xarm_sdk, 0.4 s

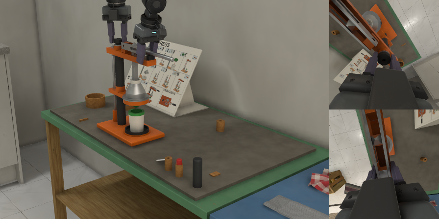R 435 -100 1094, 0 26 -97, 100 0 0, 38. L 435 75 1134, 1 0 -100, -64 76 0, 37. Base. Camera -472 -1411 1467, 57 75 -33, 80 -60 -1
right.set_servo_cartesian([435.3, -99.6, 1094.2, 179.8, -14.9, 90.0])
right.set_gripper_position(341)
left.set_servo_cartesian([434.6, 74.9, 1134.1, -179.8, 0.3, -139.9])
left.set_gripper_position(333)
base.move(0.0, 0.0, 0.0)

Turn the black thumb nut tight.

right.set_servo_cartesian([436.0, -99.7, 1096.9, 179.7, -15.2, 90.1])
right.set_gripper_position(253)
left.set_servo_cartesian([435.6, 74.2, 1134.3, -180.1, -0.1, -191.4])
left.set_gripper_position(246)
base.move(0.2, 0.0, 0.0)
